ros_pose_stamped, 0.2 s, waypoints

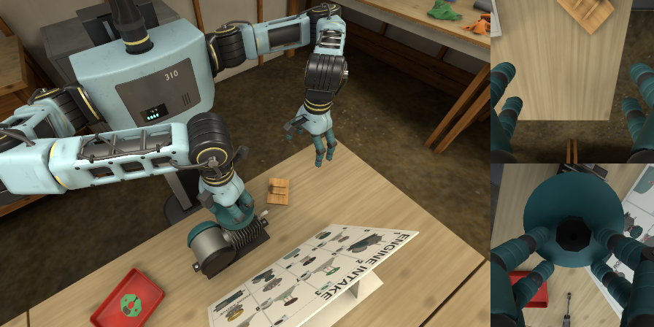R 453 -12 231, 0 0 -100, 91 42 0, 37, tips 19 -27 131, 19 27 131, -19 26 131, -19 -26 131. L 411 267 215, 0 0 -100, -100 0 0, 100, tips 19 58 131, 19 -58 131, -19 -58 131, -19 58 131. Base. Camera 706 -87 723, -54 28 -79, 54 84 -7
right_pose: {position: {x: 0.4528, y: -0.0115, z: 0.2308}, orientation: {x: -0.537, y: -0.844, z: 0.001, w: 0.002}}
right_gripper: {position: 0.0374}
right_thumb: {thumb_x: 0.0186, thumb_y: -0.0268, thumb_z: 0.1310}
right_index: {index_x: 0.0186, index_y: 0.0268, index_z: 0.1314}
right_middle: {middle_x: -0.0186, middle_y: 0.0264, middle_z: 0.1311}
right_ring: {ring_x: -0.0186, ring_y: -0.0262, ring_z: 0.1312}
left_pose: {position: {x: 0.4107, y: 0.2669, z: 0.2150}, orientation: {x: 0.706, y: -0.708, z: -0.001, w: 0.001}}
left_gripper: {position: 0.1000}
left_thumb: {thumb_x: 0.0190, thumb_y: 0.0582, thumb_z: 0.1311}
left_index: {index_x: 0.0186, index_y: -0.0580, index_z: 0.1311}
left_middle: {middle_x: -0.0186, middle_y: -0.0583, middle_z: 0.1314}
left_ring: {ring_x: -0.0186, ring_y: 0.0583, ring_z: 0.1314}
base: {forward: 0.0000, left: 0.0000, turn_left: 0.000}

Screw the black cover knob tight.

right_pose: {position: {x: 0.4610, y: -0.0033, z: 0.2312}, orientation: {x: -0.239, y: -0.971, z: -0.002, w: 0.000}}
right_gripper: {position: 0.0372}
right_thumb: {thumb_x: 0.0186, thumb_y: -0.0266, thumb_z: 0.1309}
right_index: {index_x: 0.0186, index_y: 0.0273, index_z: 0.1310}
right_middle: {middle_x: -0.0186, middle_y: 0.0266, middle_z: 0.1311}
right_ring: {ring_x: -0.0186, ring_y: -0.0255, ring_z: 0.1305}
left_pose: {position: {x: 0.4106, y: 0.2670, z: 0.2148}, orientation: {x: 0.706, y: -0.708, z: -0.002, w: 0.001}}
left_gripper: {position: 0.0999}
left_thumb: {thumb_x: 0.0190, thumb_y: 0.0588, thumb_z: 0.1311}
left_index: {index_x: 0.0186, index_y: -0.0588, index_z: 0.1310}
left_middle: {middle_x: -0.0186, middle_y: -0.0586, middle_z: 0.1314}
left_ring: {ring_x: -0.0186, ring_y: 0.0591, ring_z: 0.1314}
base: {forward: 0.0001, left: 0.0000, turn_left: 0.000}
